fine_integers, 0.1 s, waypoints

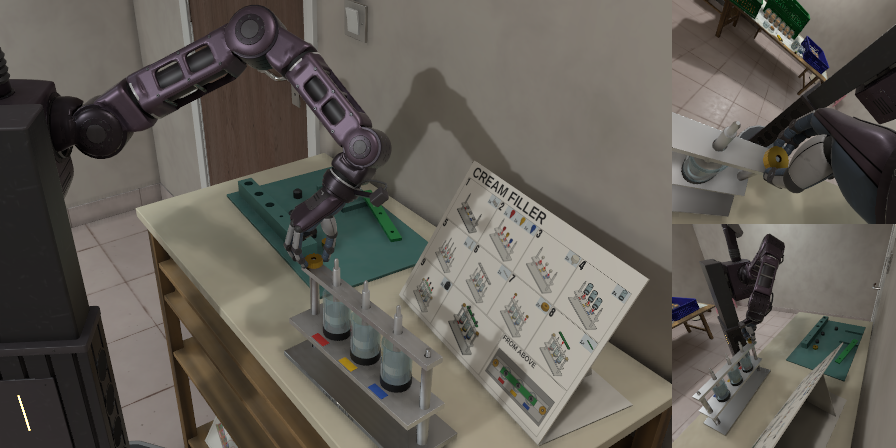R -116 -515 199, 0 -1 -100, -23 97 -1, 24, tips 15 21 105, 21 58 105, 6 58 106, -9 35 47, -18 35 43. Base. Camera -1102 -491 862, 85 -5 -52, -7 -100 -1
-11576,-51495,19894,3695,-31189,139,2426,1508,2101,10486,2123,5768,10547,560,5805,10562,-873,3505,4720,-1846,3539,4307,0,0,0

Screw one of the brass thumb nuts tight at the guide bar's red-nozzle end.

-11497,-51497,19848,3995,-31240,89,3094,1408,1701,10486,2101,6035,10548,560,6205,10562,-809,3468,4731,-1787,3445,4315,7,-7,3
